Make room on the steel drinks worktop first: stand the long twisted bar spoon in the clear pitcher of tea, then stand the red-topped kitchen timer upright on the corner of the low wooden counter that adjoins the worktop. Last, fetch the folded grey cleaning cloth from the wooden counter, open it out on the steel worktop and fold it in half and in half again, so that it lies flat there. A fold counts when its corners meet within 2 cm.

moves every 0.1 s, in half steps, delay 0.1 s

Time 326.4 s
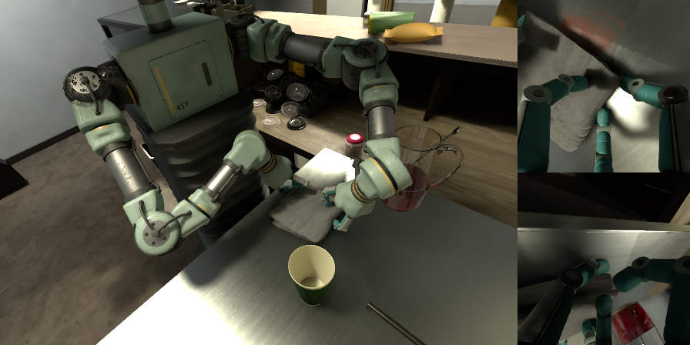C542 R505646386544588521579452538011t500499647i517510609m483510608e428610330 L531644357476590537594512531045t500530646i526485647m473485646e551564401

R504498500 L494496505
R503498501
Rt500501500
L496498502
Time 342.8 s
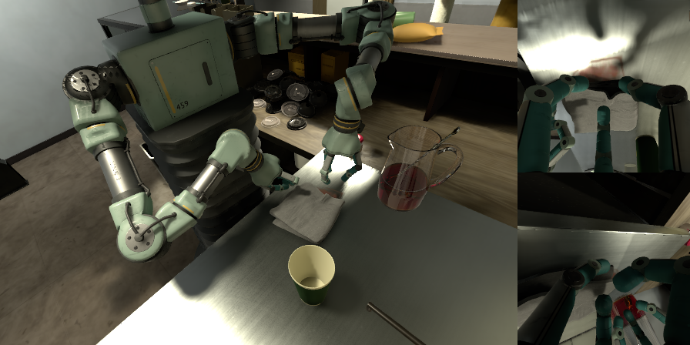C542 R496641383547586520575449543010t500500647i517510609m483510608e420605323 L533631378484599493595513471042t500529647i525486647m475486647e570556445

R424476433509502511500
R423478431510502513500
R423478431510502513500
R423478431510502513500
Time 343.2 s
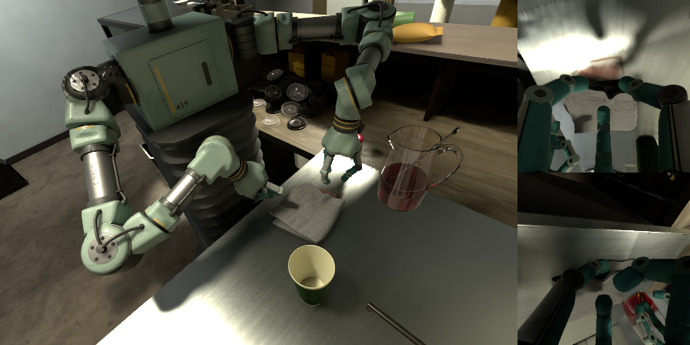C542 R484638372542588524579452539010t500500647i517510609m483510608e405602316 L533631378484599493595513471042t500529647i525486647m475486647e570556445

R424478433510502513500
R423478431510502513500
R427480436509502511500
R446484452
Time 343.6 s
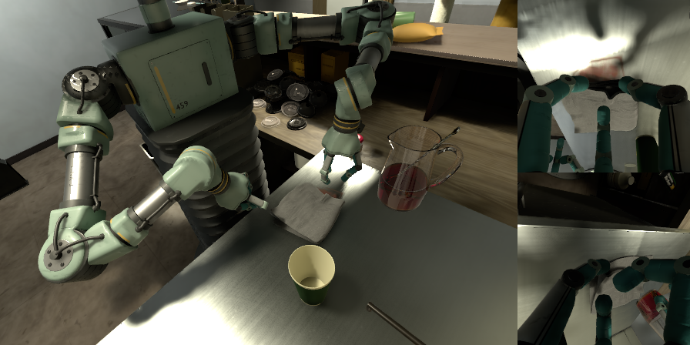C542 R472635361536589529582455536010t500500647i517510609m483510608e391597312 L533631378484599493595513471042t500529647i525486647m475486647e570556445

R469490475504500505500
hold
hold
hold
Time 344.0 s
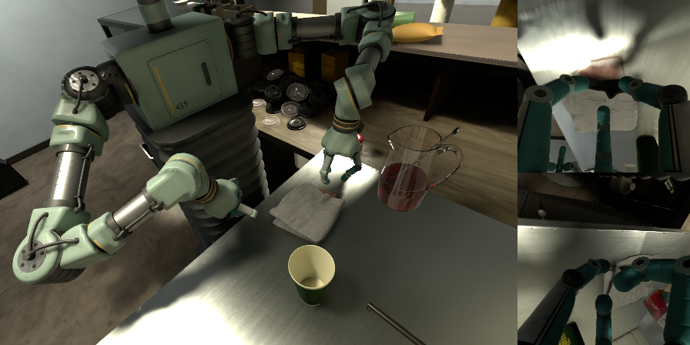C542 R468634358534589530583456535010t500500647i517510609m483510608e386595312 L532631378484599493595513471042t500529647i525486647m475486647e570556445

hold
L491498509498496501500
L484500514497492499500
L480502520497490499500
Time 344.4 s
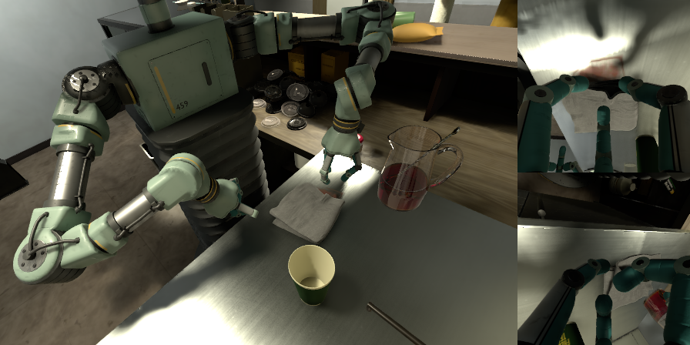C542 R469634358534589530583456535010t500500647i517510609m483510608e386595312 L532631379484598492595513473042t500529647i525486647m475486647e570557446

L479504521499490498500
L479504522500488500500
L478504523500488500500
L479504522500488500500
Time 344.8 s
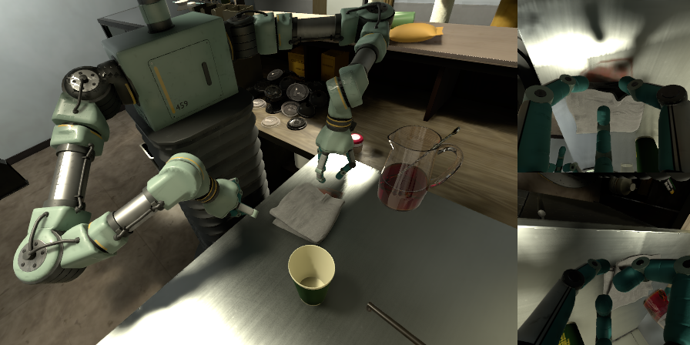C542 R469634358534589530583456535010t500500647i517510609m483510608e386595312 L529632382485599491597512479042t500529647i525486647m475486647e570558448

L479502521500490500500
L485500515
hold
hold
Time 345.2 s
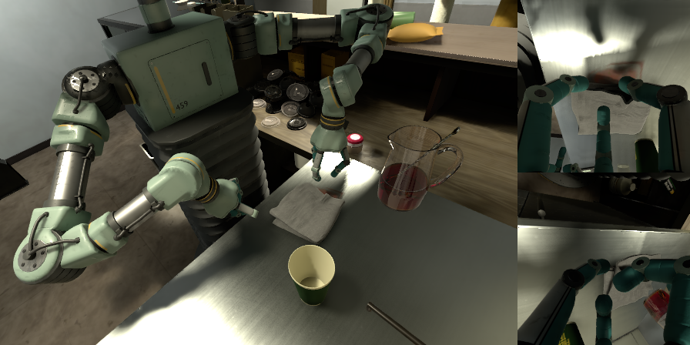C542 R469634358534589530583456535010t500500647i517510609m483510608e386595312 L526632385486599490598512483042t500529647i525486647m475486647e570559449

L496498502
hold
hold
L499498487502500499500t500492500i492504500m507504500
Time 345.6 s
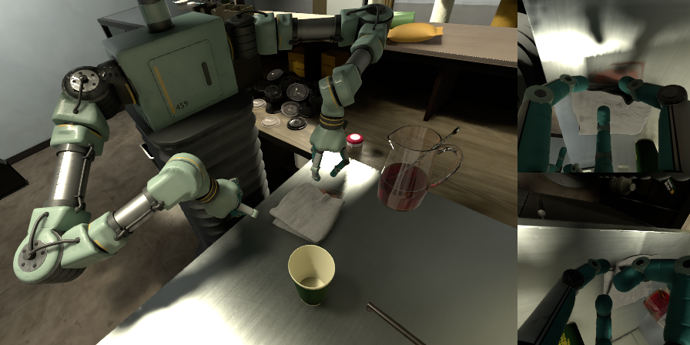C542 R469634358534589530583456535010t500500647i517510609m483510608e386595312 L526632385486599490598512483042t500529647i525486647m475486647e570559449

L499496474504500500500t500488500i489506500m511506500
L500496461506500499500t500488500m510506500
L501496453509502500500t500493497i491505496m509505496
L501496453509502500500t500498500i497502500m503502500
